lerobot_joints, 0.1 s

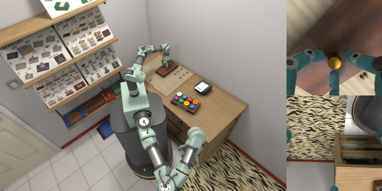R joints 85 85 -61 131 -127 138 87, 298 -398 260, 0 0 -100, 0 100 0, 142, tips 0 -82 147, 71 41 147, -71 41 147. L joints 90 76 -108 63 -107 89 -22, 411 659 76, 0 0 -100, 95 31 -1, 37, tips 0 27 146, 23 -13 146, -23 -13 146. Torso joints 350. Base. Camera 78 -742 1306, 0 65 -76, 98 -17 -14
{"right_j1.pos": 84.9, "right_j2.pos": 84.6, "right_j3.pos": -61.2, "right_j4.pos": 131.2, "right_j5.pos": -126.7, "right_j6.pos": 138.0, "right_j7.pos": 86.6, "right_grip.pos": 100, "right_thumb_x.pos": 0.0, "right_thumb_y.pos": -81.8, "right_thumb_z.pos": 146.7, "right_index_x.pos": 70.7, "right_index_y.pos": 40.8, "right_index_z.pos": 146.7, "right_middle_x.pos": -70.7, "right_middle_y.pos": 40.8, "right_middle_z.pos": 146.7, "left_j1.pos": 89.9, "left_j2.pos": 75.9, "left_j3.pos": -107.7, "left_j4.pos": 62.7, "left_j5.pos": -107.5, "left_j6.pos": 88.6, "left_j7.pos": -22.2, "left_grip.pos": 26, "left_thumb_x.pos": 0.0, "left_thumb_y.pos": 26.8, "left_thumb_z.pos": 146.3, "left_index_x.pos": 23.0, "left_index_y.pos": -13.5, "left_index_z.pos": 146.4, "left_middle_x.pos": -22.9, "left_middle_y.pos": -13.1, "left_middle_z.pos": 146.2, "t1.pos": 350.4, "forward.pos": 0.0, "left.pos": 0.0, "turn_left.pos": 0.0}

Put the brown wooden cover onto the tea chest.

{"right_j1.pos": 84.9, "right_j2.pos": 84.6, "right_j3.pos": -61.2, "right_j4.pos": 131.2, "right_j5.pos": -126.7, "right_j6.pos": 137.9, "right_j7.pos": 86.6, "right_grip.pos": 100, "right_thumb_x.pos": 0.0, "right_thumb_y.pos": -81.8, "right_thumb_z.pos": 146.7, "right_index_x.pos": 70.7, "right_index_y.pos": 40.8, "right_index_z.pos": 146.8, "right_middle_x.pos": -70.7, "right_middle_y.pos": 40.8, "right_middle_z.pos": 146.8, "left_j1.pos": 89.7, "left_j2.pos": 75.9, "left_j3.pos": -107.6, "left_j4.pos": 62.7, "left_j5.pos": -107.3, "left_j6.pos": 88.2, "left_j7.pos": -22.0, "left_grip.pos": 26, "left_thumb_x.pos": 0.0, "left_thumb_y.pos": 27.8, "left_thumb_z.pos": 146.8, "left_index_x.pos": 23.2, "left_index_y.pos": -13.7, "left_index_z.pos": 146.5, "left_middle_x.pos": -23.1, "left_middle_y.pos": -13.0, "left_middle_z.pos": 146.7, "t1.pos": 350.4, "forward.pos": 0.1, "left.pos": -0.2, "turn_left.pos": 0.0}
